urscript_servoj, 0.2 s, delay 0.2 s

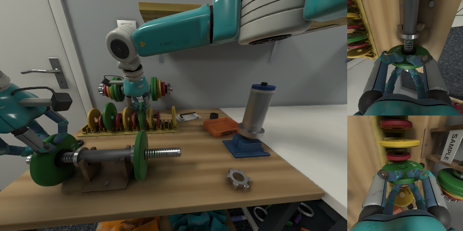R joints 89 14 -79 60 -116 76 -57, 604 -5 105, 43 -7 -90, 51 -80 30, 15, tips 0 -14 122, 14 0 122, 0 14 121, -14 0 122. L joints 68 56 -68 128 -119 85 -58, 418 179 102, 34 -4 -94, -77 -59 -25, 14, tips 0 14 121, 14 0 121, 0 -14 121, -14 0 121. Torso joints 425. Base. Head -14 24. Camera 167 -22 251, 89 -22 -40, -25 -97 0
servoj([1.5466, 0.2448, -1.3828, 1.0549, -2.0203, 1.3182, -1.0009]) # right
rq_move(225) # right
set_thumb([0.000, -0.014, 0.122]) # right
set_index([0.014, 0.000, 0.122]) # right
set_middle([0.000, 0.014, 0.121]) # right
set_ring([-0.014, 0.000, 0.122]) # right
servoj([1.1837, 0.9759, -1.1886, 2.2352, -2.0797, 1.4865, -1.0186]) # left
rq_move(226) # left
set_thumb([0.000, 0.014, 0.121]) # left
set_index([0.014, 0.000, 0.121]) # left
set_middle([0.000, -0.014, 0.121]) # left
set_ring([-0.014, 0.000, 0.121]) # left
set_torso([0.425])
set_base([0.000, 0.000, 0.0000])
set_head([-0.2478, 0.4151])

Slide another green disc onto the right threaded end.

servoj([1.5478, 0.2472, -1.3822, 1.0615, -2.0213, 1.3205, -0.9971]) # right
rq_move(255) # right
set_thumb([0.000, -0.001, 0.115]) # right
set_index([-0.006, 0.000, 0.110]) # right
set_middle([0.000, -0.005, 0.110]) # right
set_ring([0.004, 0.000, 0.111]) # right
servoj([1.2154, 0.8796, -1.1998, 2.2227, -2.0933, 1.5382, -0.9487]) # left
rq_move(255) # left
set_thumb([0.000, -0.004, 0.111]) # left
set_index([-0.013, 0.002, 0.101]) # left
set_middle([0.001, 0.013, 0.102]) # left
set_ring([0.012, 0.002, 0.104]) # left
set_base([0.000, 0.000, 0.0001])
